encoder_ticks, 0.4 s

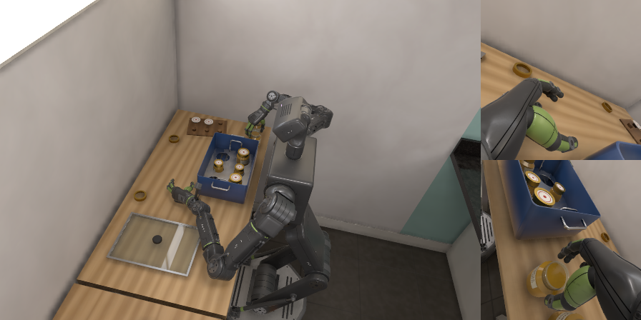R joints 111 124 -111 99 113 -75 -72, 220 -539 90, 0 0 -100, 71 70 0, 70, tips 15 5 124, 23 89 126, 6 89 125, -10 40 66, -21 39 59. L joints 31 26 -64 101 -12 -26 132, 491 -74 69, 19 -93 -31, -98 -19 -1, 76, tips 15 -1 124, 23 -92 126, 6 -93 125, -10 -40 66, -22 -39 60. Torso joints 465. Base. Camera 88 1067 1348, 9 -73 -68, -98 -20 9
3306,3455,782,3179,3336,1197,1230,70,15,5,124,23,89,126,6,89,125,-10,40,66,-21,39,59,2402,2349,1323,3201,1914,1752,3547,76,15,-1,124,23,-92,126,6,-93,125,-10,-40,66,-22,-39,60,465,0,0,2048

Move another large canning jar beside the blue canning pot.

3307,3457,773,3177,3334,1207,1228,70,15,4,124,23,90,126,6,90,125,-10,40,66,-21,39,59,2402,2349,1324,3201,1914,1752,3547,76,15,-1,124,23,-92,126,6,-93,125,-10,-40,67,-22,-40,59,465,0,0,2048
